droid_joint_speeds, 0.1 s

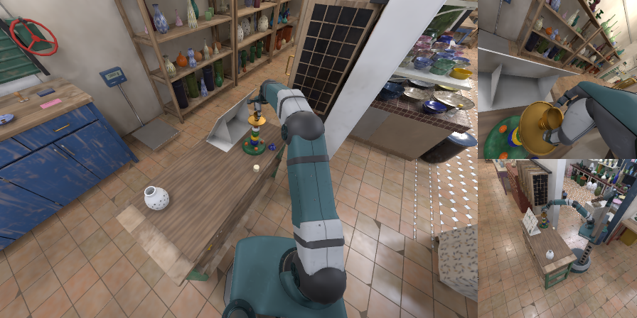R joints -12 50 58 35 0, 789 168 293, 0 0 -100, 98 20 0, 30, tips 12 16 125, 19 76 126, 6 44 70. Torso joints 681. Base. Head 7 52. Camera 15 182 847, 61 7 -79, 12 -99 0

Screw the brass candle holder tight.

[0.00, 0.00, 0.00, 0.00, 0.00, 0.81, -0.037, 0.037, 0.001, 0.040, -0.032, 0.001, 0.000, 0.000, 0.000, 0.000, 0.000, 0.000, 0.00, 0.00, 0.00]
